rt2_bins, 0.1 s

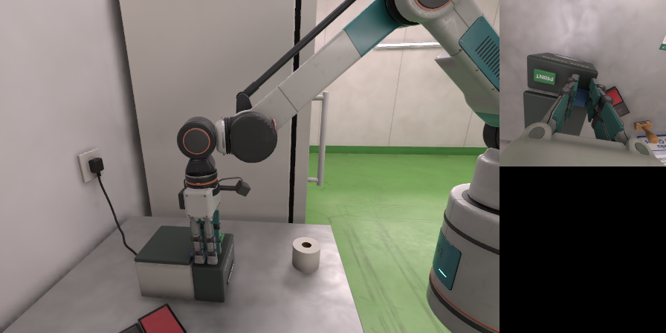R 701 272 123, -1 0 -100, -16 99 0, 23. Camera 471 719 479, 27 -91 -32, -96 -28 -2

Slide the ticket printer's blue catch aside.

0 127 128 128 128 128 128 224
